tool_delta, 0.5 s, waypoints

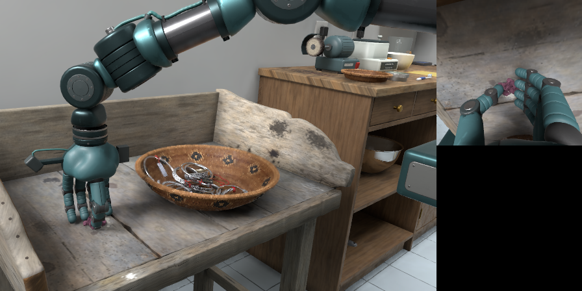R -213 365 679, 0 100 0, -54 0 84, 19, tips 0 -20 144, 35 18 146, 12 17 146, -12 17 146, -35 18 146. Camera 384, 2 30 95, 100 -6 0

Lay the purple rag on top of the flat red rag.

R500546497488500500500t500501500i500499500m500501500r500501500l500501500
